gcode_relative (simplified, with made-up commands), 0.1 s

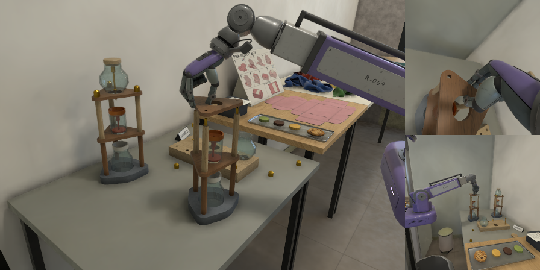R 644 117 343, 0 -2 -100, 82 57 -1, 27, tips 15 23 122, 24 65 123, 6 65 123, -8 28 64, -17 31 56. Base. Camera 355 849 587, 32 -86 -40, -93 -36 2

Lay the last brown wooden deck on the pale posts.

G91 G1 X0.0 Y-0.1 Z-2.1 A-0.1 B0.3 C0.0 S12.0
